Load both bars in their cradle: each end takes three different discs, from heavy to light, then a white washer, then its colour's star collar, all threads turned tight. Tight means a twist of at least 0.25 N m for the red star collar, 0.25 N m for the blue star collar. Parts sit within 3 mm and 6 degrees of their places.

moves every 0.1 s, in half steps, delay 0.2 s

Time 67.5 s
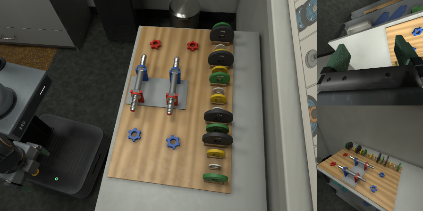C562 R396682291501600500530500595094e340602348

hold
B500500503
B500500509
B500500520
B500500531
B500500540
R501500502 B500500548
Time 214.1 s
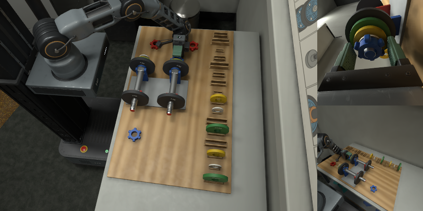C562 R503733421484500401501600500067e459671445

R500498500512500583500
R500498500515500603500
R500500500516500607500
R500500500515500609500
R500500500516500607500
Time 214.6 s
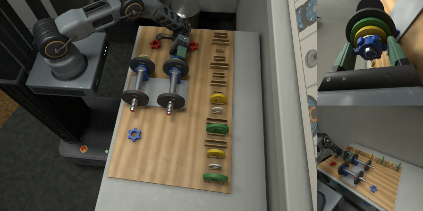C562 R503733421484501401454589508067e459671445

R500500500516500607500
R500500500516500607500
R500500500516498607500
R500500500516500607500
R500500500515500609500
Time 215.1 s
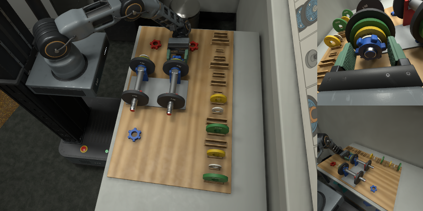C562 R503733421484500401401501516067e459671445

R498500499516500607500
R500500500516500607500
R500500500518500608500
R501500498517500610500
R500500500516500601500
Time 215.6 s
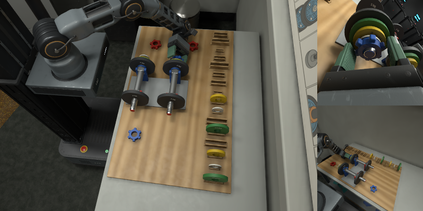C562 R503733422484500401444417509067e459671445

R500500500509500566500
hold
hold
R500500500500500500460
R500500500500500500460
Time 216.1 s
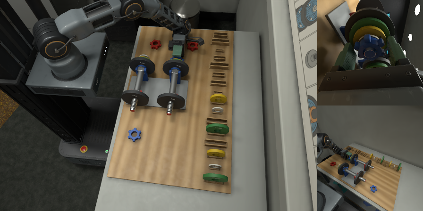C562 R503733421484501401499400499067e459671445

R500500500500500500460
hold
R500500500500500500460
R500500500500500500490
R500500500498500493490
R500500500492500456490
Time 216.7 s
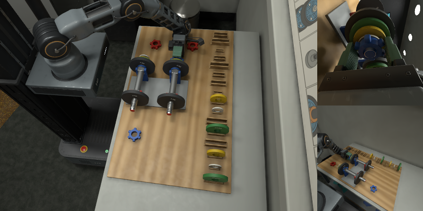C562 R503733422484501401499400499057e459671445

R499500498488500417500
R499500498483500397500
R499500498484500393500
R499500498484500393500
R501500498483500390500
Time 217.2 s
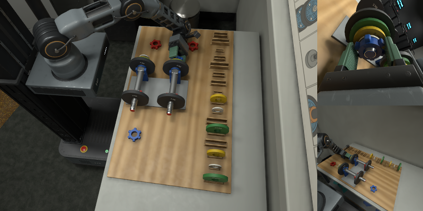C562 R503733421484501401444418508057e459671445

R501500498483500390500
R501500498485500391500
R501500498485500391500
R501500498486500395500
R501500498488500415500
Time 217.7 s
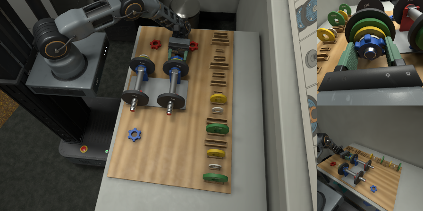C562 R503733421484501401401503516057e459671445

R501500498491500439500
R500500500495500461500
R500500500497500474500
R500500500498500480500
R500500500498500480500
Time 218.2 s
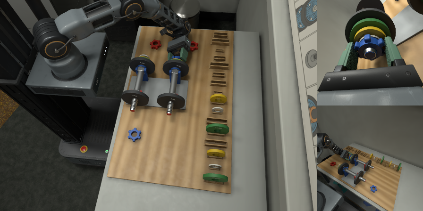C562 R503733421484500401419557513057e459671445

R500500500498500480500
R501500498498500480500
R501500498498500480500
R500500500498500480500
R500500500498500480500
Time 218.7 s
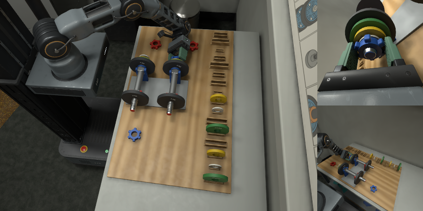C562 R503733421484501401431571511057e459670445

R500500500498500480500
R500500500498500479500
R501500498496500478500
R501500498498500480500
R500500500501500502500
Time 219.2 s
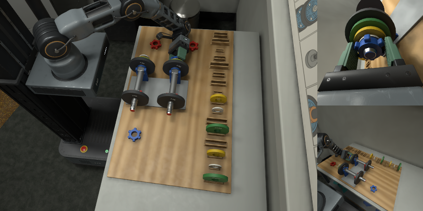C562 R503733421484501401444583509057e459670445

hold
hold
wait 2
R500500500501500502513
hold
hold
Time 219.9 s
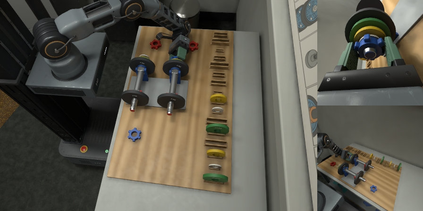C562 R503733421484501401445583509057e459671445

hold
R500500500500500500500
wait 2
R500500508502500501500
R502500520506500500500
R503502530518500497500
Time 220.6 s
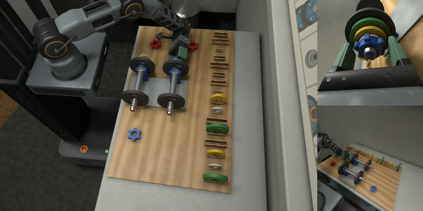C562 R503733421484501401445583509070e459671445

R505502533531500495500
R503492526538500493500
R500480515542502494504
R494466500552502493500
R489456486561502491500
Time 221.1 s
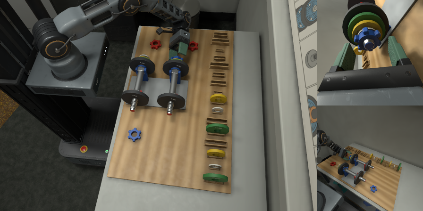C562 R504733428485520403447581525070e457664447

R484448470566502489500
R479446458568502489500
R471450443564500490500
R464458433559500491500
R457468420552502493500
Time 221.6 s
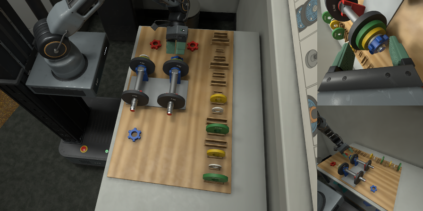C562 R501722423488568427454561564074e449631435

R451476412545502495500
R447484405537500495500
R445488400531500495500
R443492397526502497500
R444496395521502498500
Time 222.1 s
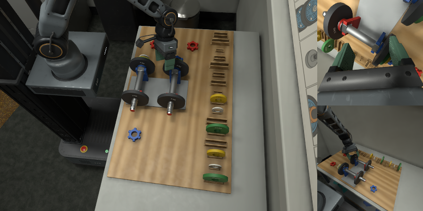C562 R490714402494593464457530585074e431609414

R441500392518500497500
R441504392515500498500
R441510392513500500500
R441518392511500499500
R443532397509500498500
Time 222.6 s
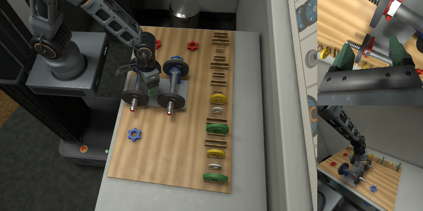C562 R475713374498599483459515590074e419603400

R447548405506500500500
R457572420506500500500
R465592437506500500500
R477598458
R487588475502500501500
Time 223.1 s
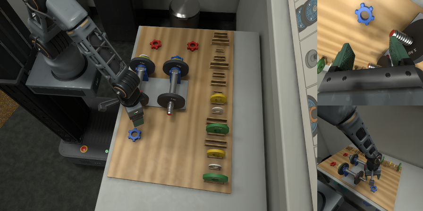C562 R460723348499600491459508591074e419607385

R495570490502500501500
R497554497504500501500
R500536500506500500500
R501522502509500498500
R501510502507500498500
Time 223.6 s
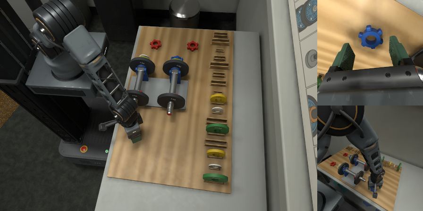C562 R456743342499600495459505591074e428619372

hold
R500500500
hold
R500502500
R500504500500496500500
R500508500500494500500
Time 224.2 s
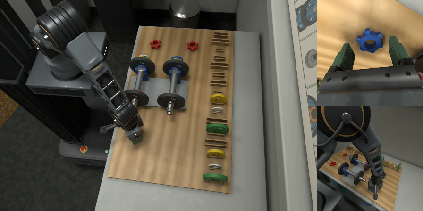C562 R456747342500600499459501591074e429621369

R499510502
R499512502
R500512500
R500512500
R500512500
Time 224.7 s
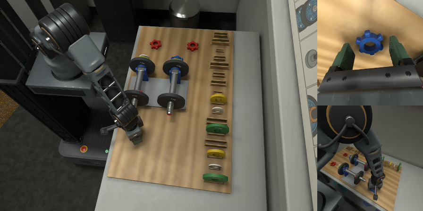C562 R456749342500600500457500590074e430623369

R500512500
R500512500
R500510500
R500506500
hold
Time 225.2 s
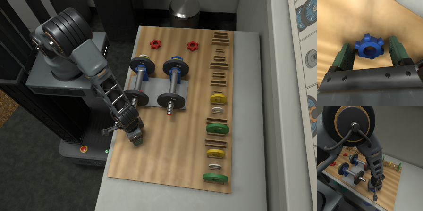C562 R456752342500600500457500590074e431625367

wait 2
R500500500500500500460
R500500500500500500460
R500500500500500500460
hold
R500500500500500500460
R500500500500500500460
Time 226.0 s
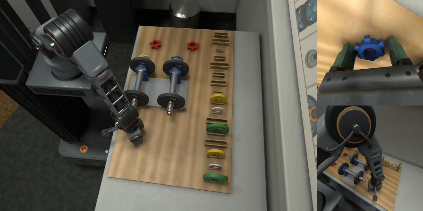C562 R456753342500600499457501590066e432626367

R500500500502500501490
R500500500500500500490
R500496500502500501490
R500488500504500499500
R499478502510504501500
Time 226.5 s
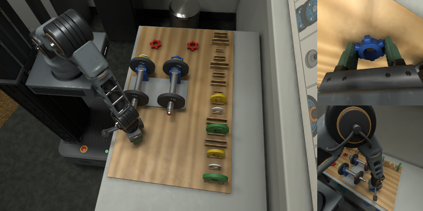C562 R456753342500600500457500590057e432626367

R499470504522506504500
R501466504534510506500
R499468502548514508500
R498474499558518509500
R498476493564520509500
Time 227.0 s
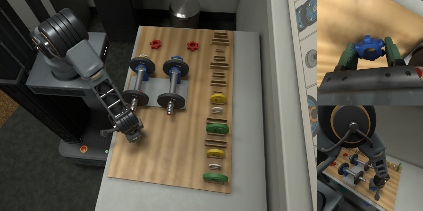C562 R456746343498598519462482591057e429624366

R497474491570522511500
R497468491576522512500
R498464501578524511500
R499460518578524511500
R498468535572520511500
